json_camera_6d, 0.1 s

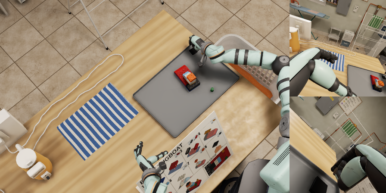R 229 -262 1898, -21 1 98, -55 -82 -11, 0, tips 18 37 67, 15 40 104, 5 36 62. L 30 188 1377, 46 -48 74, 89 25 -39, 81, tips 13 10 103, 18 -89 104, 3 -90 105. Base. Camera 1701, -8 -39 -92
{"right": {"position": [0.229, -0.262, 1.898], "rotation": [-0.806, 0.566, -0.175, -0.554, -0.824, -0.114], "gripper": 0.000, "thumb": [0.018, 0.037, 0.067], "index": [0.015, 0.040, 0.104], "middle": [0.005, 0.036, 0.062]}, "left": {"position": [0.030, 0.188, 1.377], "rotation": [0.000, -0.839, -0.544, 0.886, 0.253, -0.389], "gripper": 0.081, "thumb": [0.013, 0.010, 0.103], "index": [0.018, -0.089, 0.104], "middle": [0.003, -0.090, 0.105]}, "base": [0.000, 0.000, 0.000]}

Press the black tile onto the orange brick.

{"right": {"position": [0.230, -0.259, 1.908], "rotation": [-0.808, 0.563, -0.173, -0.552, -0.826, -0.113], "gripper": 0.000, "thumb": [0.018, 0.037, 0.067], "index": [0.015, 0.040, 0.104], "middle": [0.005, 0.036, 0.063]}, "left": {"position": [0.030, 0.188, 1.377], "rotation": [0.000, -0.839, -0.545, 0.886, 0.253, -0.389], "gripper": 0.081, "thumb": [0.013, 0.010, 0.103], "index": [0.018, -0.089, 0.104], "middle": [0.003, -0.089, 0.105]}, "base": [0.000, 0.000, 0.000]}
